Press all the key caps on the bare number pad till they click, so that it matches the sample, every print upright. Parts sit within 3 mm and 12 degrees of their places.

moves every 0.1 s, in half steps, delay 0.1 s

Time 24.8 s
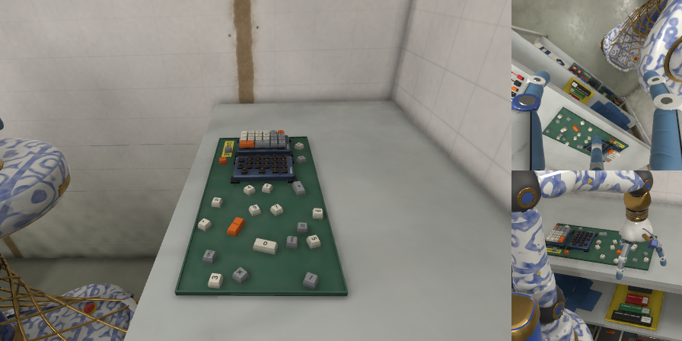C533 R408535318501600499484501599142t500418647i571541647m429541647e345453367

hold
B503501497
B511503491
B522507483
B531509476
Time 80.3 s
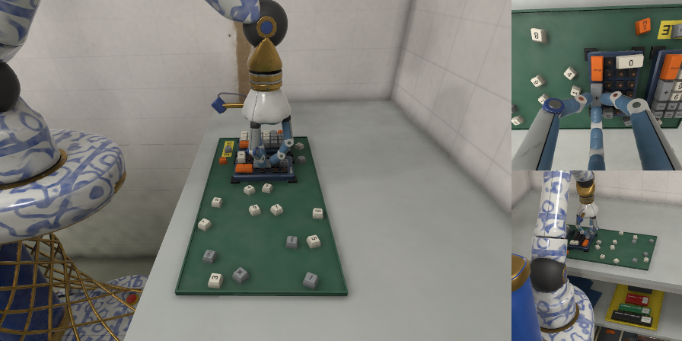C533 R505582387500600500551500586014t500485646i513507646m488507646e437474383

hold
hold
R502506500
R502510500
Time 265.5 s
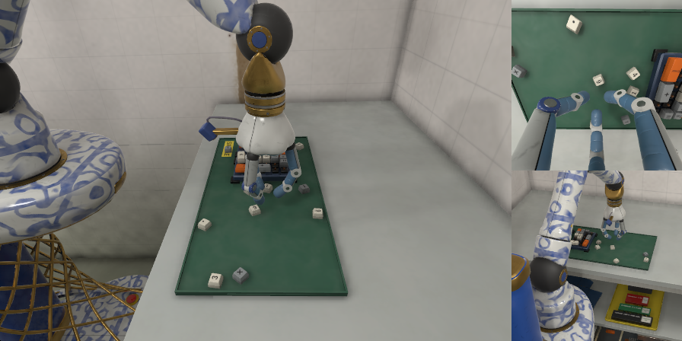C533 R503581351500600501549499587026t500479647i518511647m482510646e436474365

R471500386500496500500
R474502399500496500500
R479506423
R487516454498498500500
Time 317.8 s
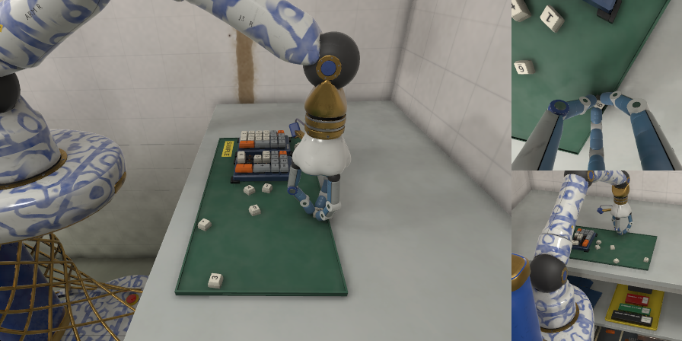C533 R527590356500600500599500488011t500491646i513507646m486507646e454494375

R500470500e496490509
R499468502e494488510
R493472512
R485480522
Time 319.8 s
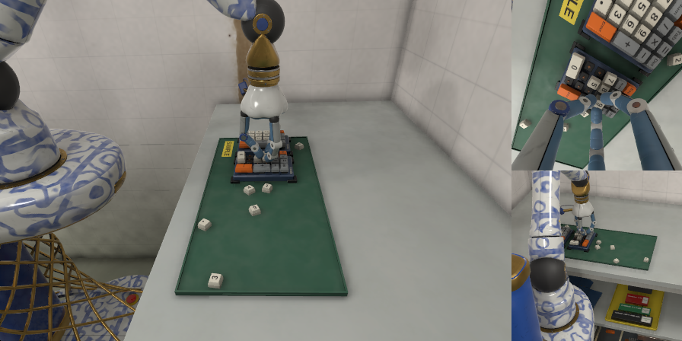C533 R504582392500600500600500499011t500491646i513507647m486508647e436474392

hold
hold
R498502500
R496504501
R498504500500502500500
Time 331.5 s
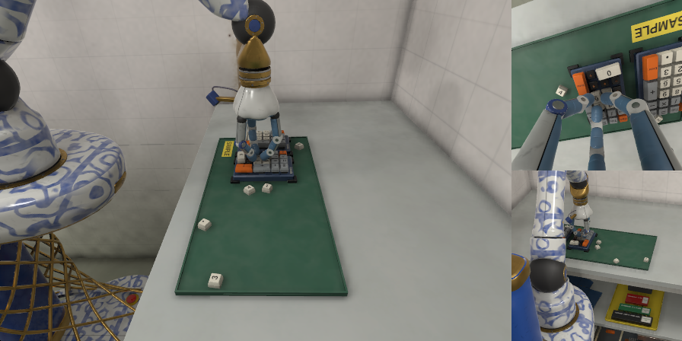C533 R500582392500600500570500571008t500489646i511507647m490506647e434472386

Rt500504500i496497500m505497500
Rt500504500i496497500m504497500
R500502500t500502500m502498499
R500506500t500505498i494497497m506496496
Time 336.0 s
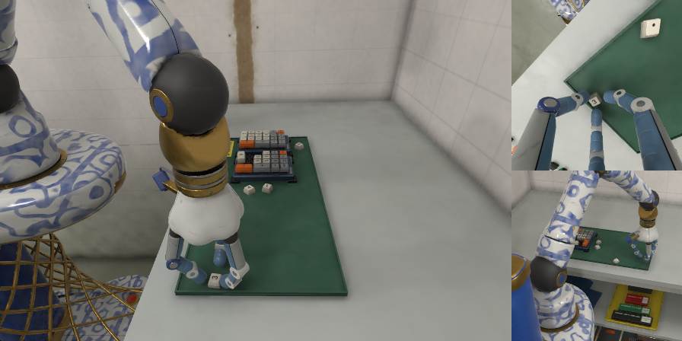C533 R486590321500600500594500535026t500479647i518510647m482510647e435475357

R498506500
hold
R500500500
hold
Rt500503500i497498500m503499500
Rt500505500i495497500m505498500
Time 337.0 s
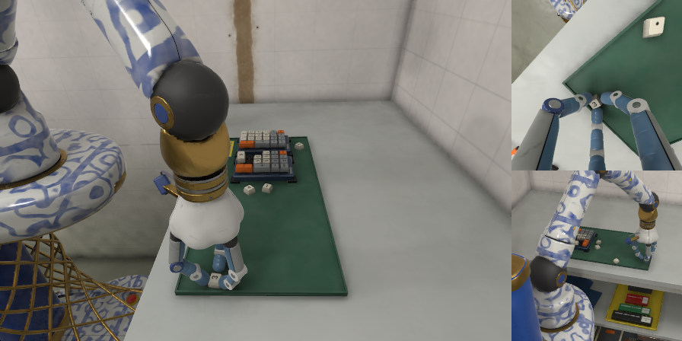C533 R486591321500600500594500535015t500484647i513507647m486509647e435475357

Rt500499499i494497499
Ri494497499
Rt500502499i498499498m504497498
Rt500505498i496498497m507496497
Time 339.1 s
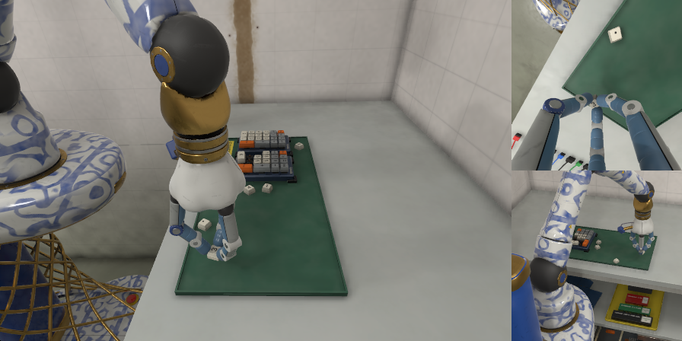C533 R487582329500600500600500502010t500485647i507504646m487508647e432470366

R508500568500584500500
R509500570498586500500
R509500570498586500500e502500561
R510498568500586500500e502502559
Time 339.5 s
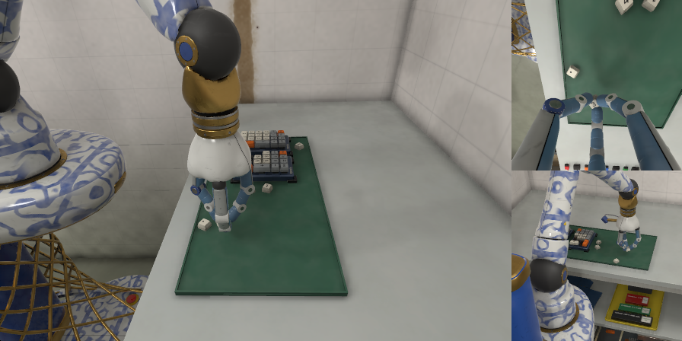C533 R489582345500600500581500441010t500485647i507504646m487508647e432470378

R510500568500586500500t500504498i498499499m504495498
R510500569500588498500
R509500570500586498500
R509500570500586498500
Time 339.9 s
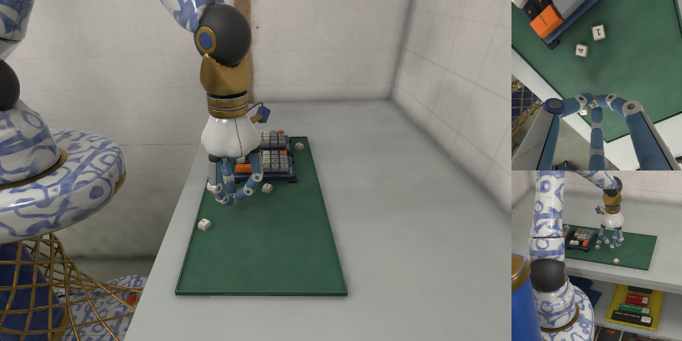C533 R491582360500600500528500404010t500485646i507504646m487508647e432471390

R510500569500586500500
R510498569500586500500
R510498569500586498500
R508500568500584498500
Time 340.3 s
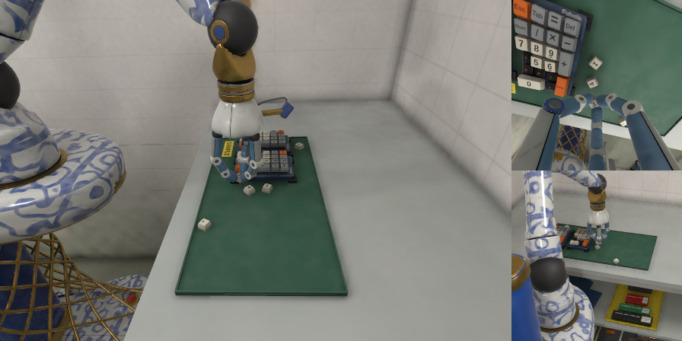C533 R493581375500600500464500407010t500485646i507504646m487508647e430473402

R509500564500582498500m506496497
R507500554500568500500
R506500542500552500500
R504500526500534500500
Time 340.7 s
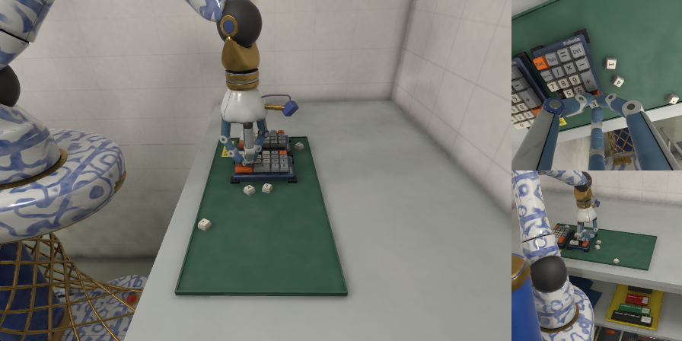C533 R495582389500600500420500441010t500485646i508504646m487508647e429477412

R501500512502518500500
R501500504
hold
R500502500
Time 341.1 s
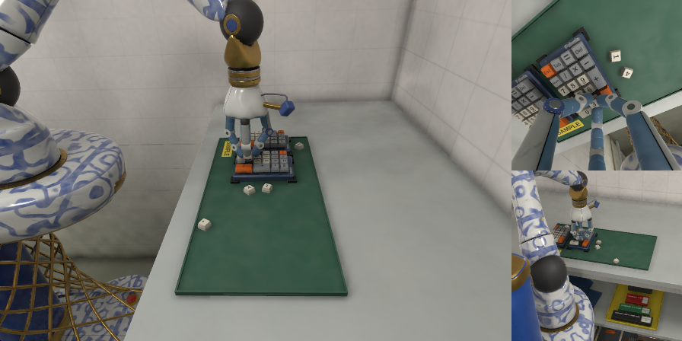C533 R495582391500600500413500451010t500485646i508504646m487508647e428477413

hold
hold
R500498500
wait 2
R500502498
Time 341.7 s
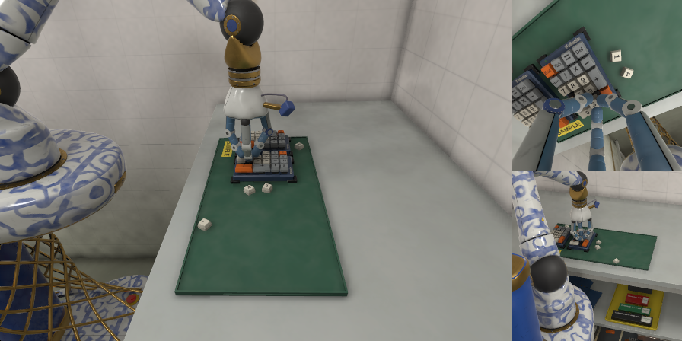C533 R495582391500600500413500451010t500485646i508504646m487508647e428477413

R499504496
R499504496
R500504498
R500502500498500500500
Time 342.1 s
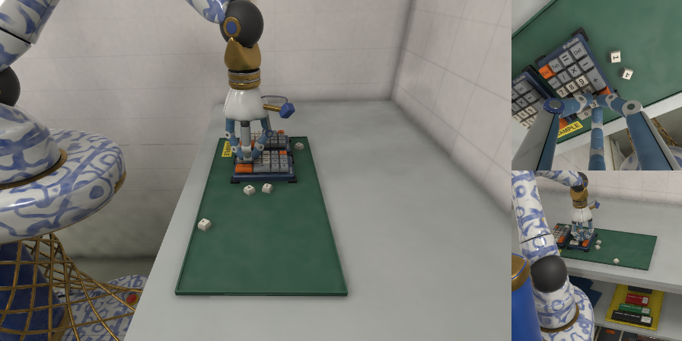C533 R495583391500600500413500451010t500485646i508504646m487508647e429478413

hold
hold
hold
Rt500502499i499499499m503498498
R500498500t500499500i499500500m501500500
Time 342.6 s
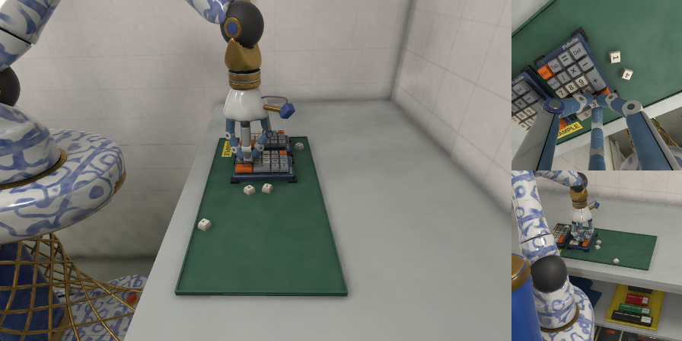C533 R495583391500600500413500451010t500485646i508504646m487508647e429478414

R500496500i501501500m499500500
R500494500t500498500i502501500m498501500
Rt500498500i502501500m498501500
Rt500497500i503502500m497501500
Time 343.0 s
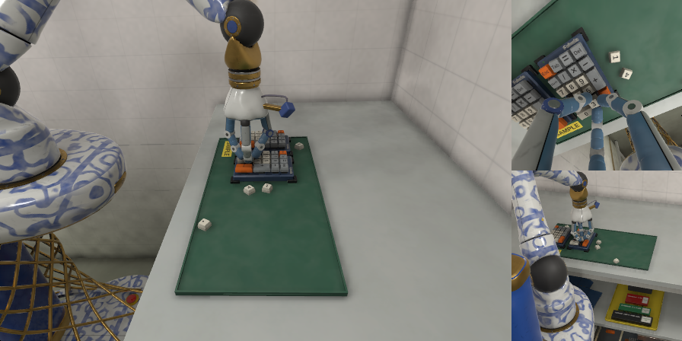C533 R495582391500600500413500451014t500483647i509505646m486509647e429478414

Rt500496500i508505500m496502500
Rt500498500m497501499
hold
Ri503502501
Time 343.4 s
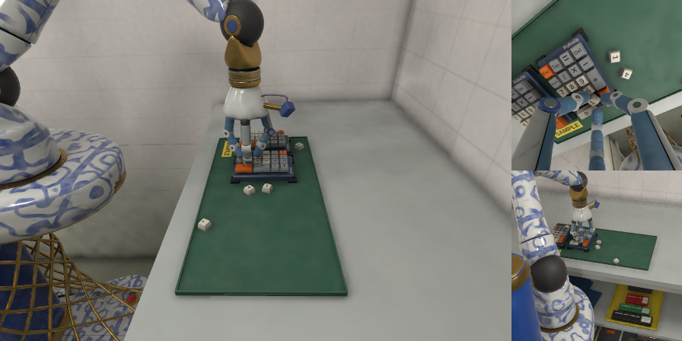C533 R495582391500600500413500451024t500479647i516509646m482511647e429478414

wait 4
Rm501500500
hold
hold
R492496502502500500500t500495500i505503500m495502500
R482494502t500489500i510506500m490505500
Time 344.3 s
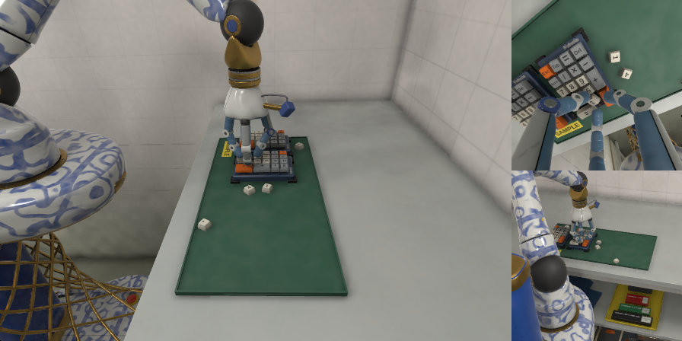C533 R495582391500600500413500451027t500479647i518511647m482511646e428477413

R468496505t500484500i514508500m486508500
R461498507t500485500i513508500m487508500e471484509
R465500506m491505500e475488508
R476500504
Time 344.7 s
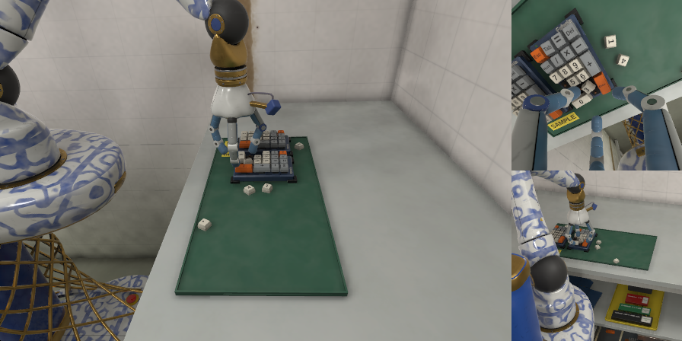C533 R487581392500600500413501451061t500461647i533519647m468519647e422474414

R490500502
R496500501
hold
hold
hold
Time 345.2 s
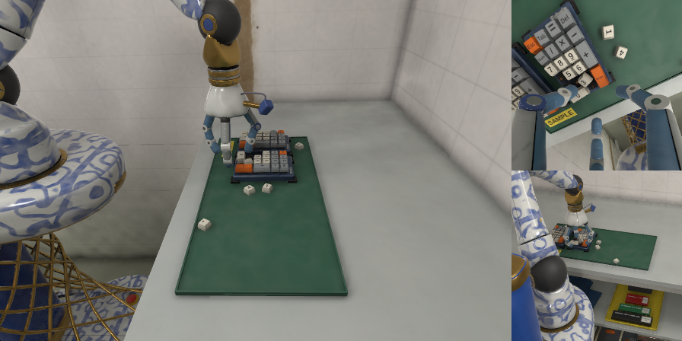C533 R486581393500600500413500451064t500460647i534520647m466520646e421473414

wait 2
R500502500
R500504500
R500506500
R500510500
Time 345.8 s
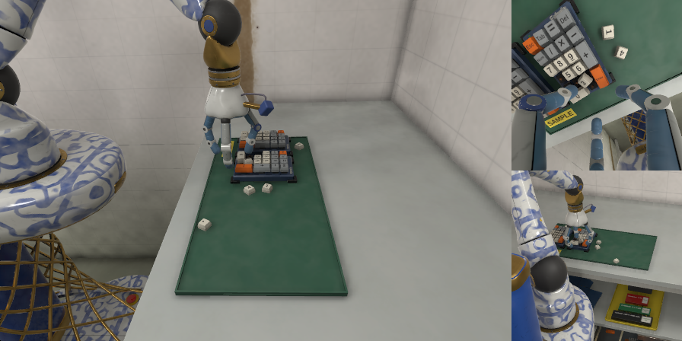C533 R486582393500600500413500451064t500460647i534520647m466520646e422473414

R500510500
R500510500
R500508500
R500506498
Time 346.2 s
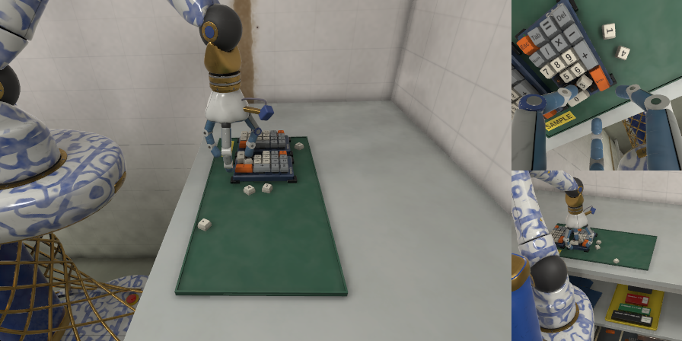C533 R486585393500600500413500451064t500460647i534520647m466520646e423474415

R501502498
R501500496500502500500
R501500496
R503500495
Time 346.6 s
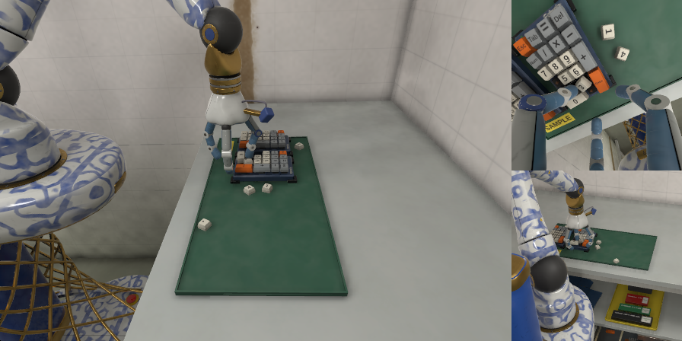C533 R486585392500600500413500451064t500460647i534520647m466520646e424475414

R503500495
R501500496
R501498496
hold
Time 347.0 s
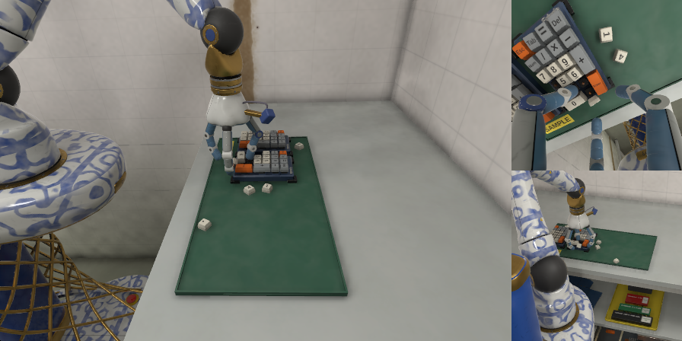C533 R487585391500600500413500451064t500460647i534520647m466520646e424475414

R501500498
hold
R500500500
hold
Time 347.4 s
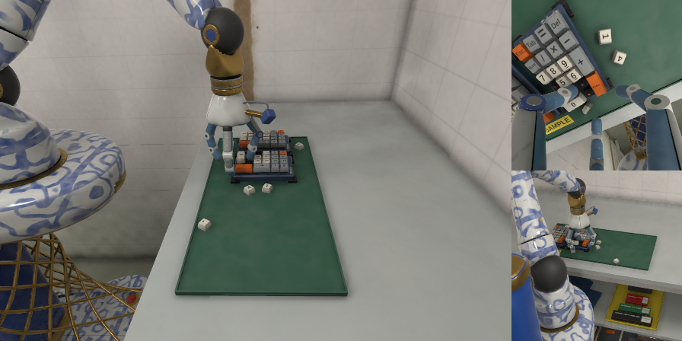C533 R487585391500600500413500451064t500460647i534520647m466520646e424475414

hold
R499496502
R499492502
R499486502
R500480500
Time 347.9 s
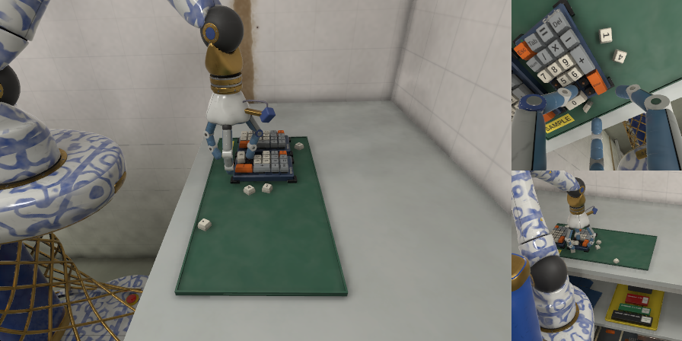C533 R487584391500600500413500451064t500460647i534520647m466520646e423474414

R500486500
hold
R500500500
hold
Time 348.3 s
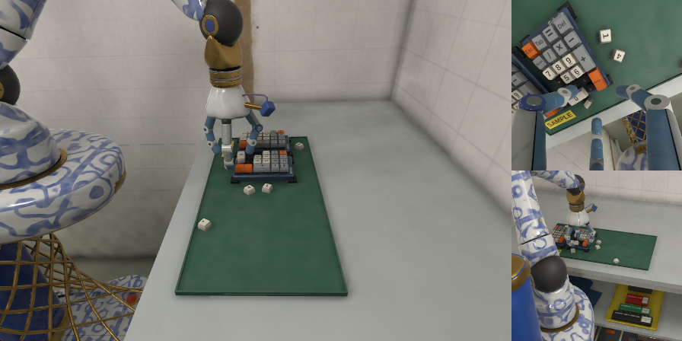C533 R487581391500600500413500451064t500460647i534520647m466520646e422473414

Rt500503500i497498500m502499500
R508498500t500509500i492495500m507496500
R517496502t500512500i489493500m510494500
R530498503t500512500i489493500m510494500
R536498504t500512500i490494500m510494500
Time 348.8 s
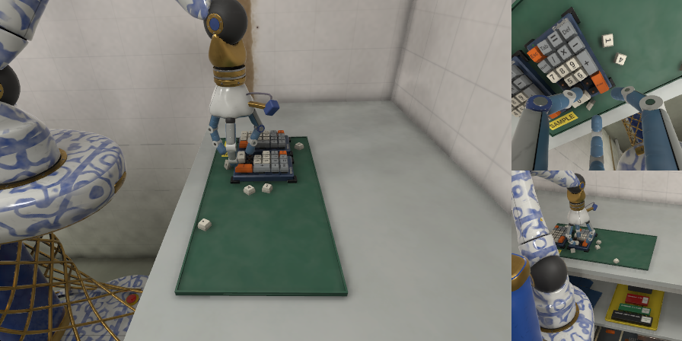C533 R490581392500600500413500451042t500471647i525514647m474515647e425475414

R532500503t500503499i496498499m503498499
R521500501t500507497i491495496m508495497
R511500502t500503500i498499500m503498500
Rt500503500i497498500m503499500
